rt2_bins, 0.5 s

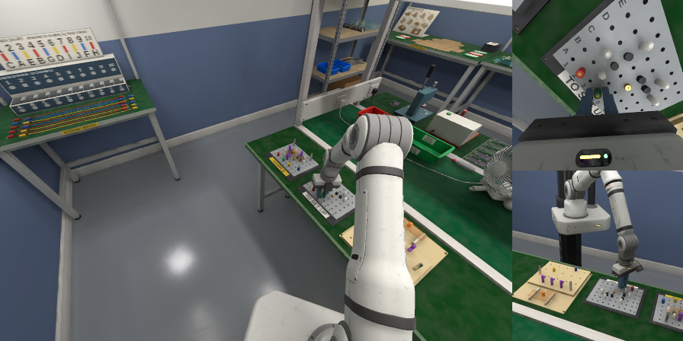R 651 73 785, -1 0 -100, 32 -95 0, 18. Base. Camera 0 175 1551, 66 22 -72, 31 -95 0

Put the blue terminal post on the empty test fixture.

0 128 128 136 128 128 128 214 128 128 128
